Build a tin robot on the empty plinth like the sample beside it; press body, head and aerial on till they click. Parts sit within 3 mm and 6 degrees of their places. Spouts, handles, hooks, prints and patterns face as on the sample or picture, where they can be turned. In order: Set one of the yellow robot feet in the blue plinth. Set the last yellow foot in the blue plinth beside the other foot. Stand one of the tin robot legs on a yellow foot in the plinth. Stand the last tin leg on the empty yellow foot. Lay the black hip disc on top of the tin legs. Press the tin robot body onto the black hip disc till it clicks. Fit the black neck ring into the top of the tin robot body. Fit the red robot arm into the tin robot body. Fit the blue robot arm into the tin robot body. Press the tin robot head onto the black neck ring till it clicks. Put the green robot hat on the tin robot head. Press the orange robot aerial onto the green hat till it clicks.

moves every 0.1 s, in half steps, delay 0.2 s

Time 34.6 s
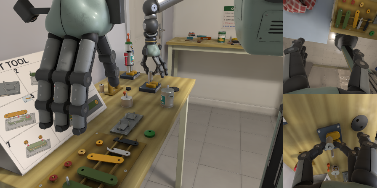C523 R510582521500600499584499446018t500481645i523578645m500516646r477578645e571479546 L481529326500600501530499595126t500576645i523426647m500426647r477426647e538436283

R502508500
hold
hold
hold
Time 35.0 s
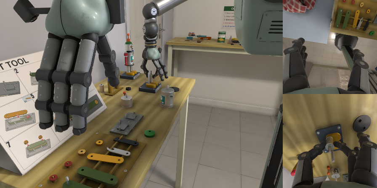C523 R509586521500600499584499446017t500481644i523578645m500516646r477578645e570480545 L481529326500600501530499595126t500576645i523426647m500426647r477426647e538436283

R502500500t500508498m500488496
Rt500503499m500496499
R502498500t500499500m500501500
hold
Rt500499500
R502496500t500499500m500501500
R502486498t500497500m500503500
R502470498t500492500i500508496m500508500r500508496
